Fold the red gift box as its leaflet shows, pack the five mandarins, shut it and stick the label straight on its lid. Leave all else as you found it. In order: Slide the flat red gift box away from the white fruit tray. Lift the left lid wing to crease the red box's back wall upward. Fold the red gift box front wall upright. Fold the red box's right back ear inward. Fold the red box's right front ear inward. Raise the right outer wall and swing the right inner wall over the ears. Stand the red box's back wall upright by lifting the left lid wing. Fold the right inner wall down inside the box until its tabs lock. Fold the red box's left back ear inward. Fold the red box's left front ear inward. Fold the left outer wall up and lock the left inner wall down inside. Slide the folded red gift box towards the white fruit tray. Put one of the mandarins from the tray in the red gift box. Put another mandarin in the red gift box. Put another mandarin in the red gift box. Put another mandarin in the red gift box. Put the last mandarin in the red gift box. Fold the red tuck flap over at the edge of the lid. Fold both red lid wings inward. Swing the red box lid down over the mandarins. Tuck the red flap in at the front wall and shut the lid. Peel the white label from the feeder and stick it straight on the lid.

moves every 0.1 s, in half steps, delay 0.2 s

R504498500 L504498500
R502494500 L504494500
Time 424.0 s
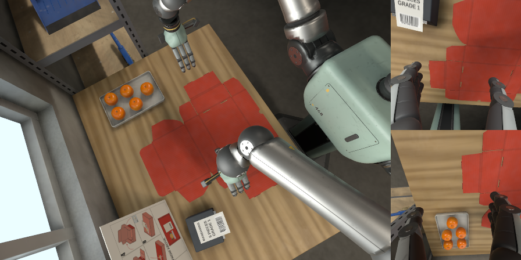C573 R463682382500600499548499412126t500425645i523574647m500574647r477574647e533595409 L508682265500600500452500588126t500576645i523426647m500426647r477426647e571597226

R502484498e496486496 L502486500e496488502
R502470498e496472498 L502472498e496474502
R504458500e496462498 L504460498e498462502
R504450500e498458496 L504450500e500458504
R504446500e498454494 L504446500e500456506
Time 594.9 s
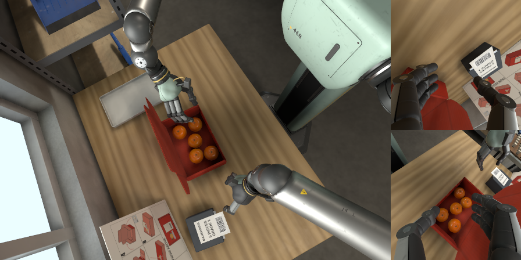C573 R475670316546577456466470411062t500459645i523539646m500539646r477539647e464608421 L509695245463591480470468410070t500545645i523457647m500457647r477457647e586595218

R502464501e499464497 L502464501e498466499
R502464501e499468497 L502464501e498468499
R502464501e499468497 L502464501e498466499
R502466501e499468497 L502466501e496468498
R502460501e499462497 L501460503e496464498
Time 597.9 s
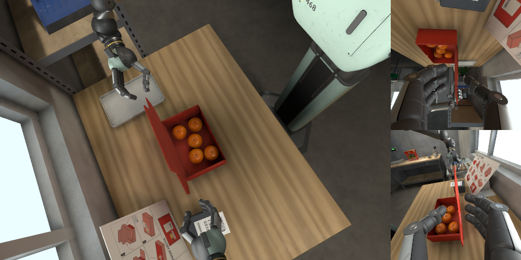C573 R435653327542534416410507458033t500474645i523525646m500525646r477524646e469606434 L482671234463562570410494458033t500526644i523474647m500475646r477475646e575591220

R514506475499500506500
R523512462498500508500m500500499
R527514455496500507500t500502500i500498500m500496499r500498500
R525514459497500505500t500505500i500496500m500494499r500496500
R517510468m500495500
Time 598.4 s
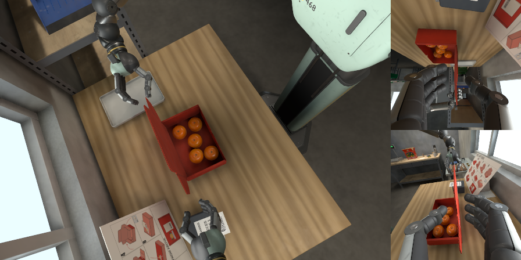C573 R438655320541534415409503458033t500474645i523525646m500525647r477525646e469609431 L482671234463562570410494458036t500527645i523474647m500474646r477474646e575591220

R511506483t500505500i500496500m500496500r500496500
R506502494t500505500i500496500m500496500r500496500
R505500498t500505500i500496500m500496500r500496500
Rt500505500i500496500m500496500r500496500
R504498497t500505500i500496500m500496500r500496500
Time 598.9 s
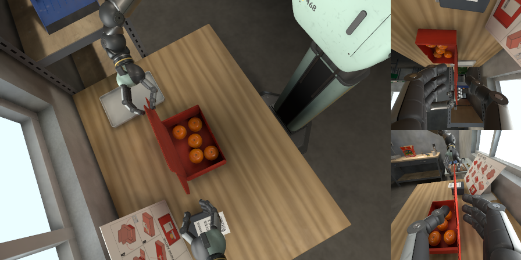C573 R441658314540534415409501458020t500480645i523520646m500518646r477519646e469612429 L482671234463562570410495458036t500527645i523474647m500474646r477474646e575591220

R504498497t500505500i500496500m500496500r500496500
R504500497t500505500i500496500m500496500r500496500
Rt500505500i500496500m500496500r500496500
R504500500t500505500i500496500m500496500r500496500
R506500501497500505500t500505500i500496500m500495500r500496500
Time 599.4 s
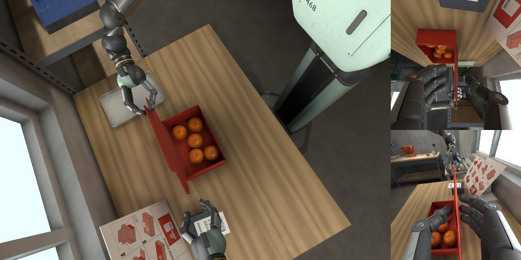C573 R442658313540534415409501458008t500487645i523514646m500513646r477514646e469612429 L482671234463562570410495457036t500527645i523474647m500474646r477474646e575591220

R508500502491500516500t500505500i500496500m500495500r500496500
R513500505485500531500t500505500i500496500m500495500r500496500
R520502509479500546500t500499500i500500501m500501500r500496500
R522504510474500556500i500500499r500495500e521508548
R522508510471500561500t500509496i500494498m500495498r500497499e522508547
